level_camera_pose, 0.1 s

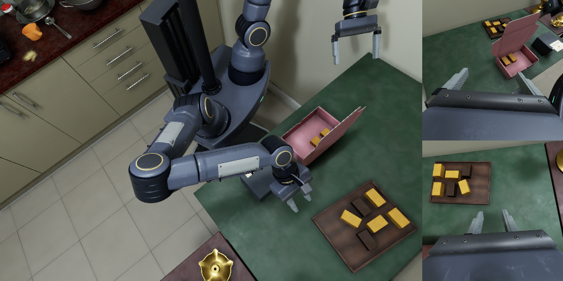R 132 799 148, 33 84 -43, -80 0 -60, 42. L 360 706 595, 4 64 -77, -100 0 -5, 110. Base. Camera 931, -16 89 42, 98 18 0
R533700287533584457420500440042 L590677399504564423400500495110 B500500500

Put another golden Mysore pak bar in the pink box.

R547702279538584461428500430042
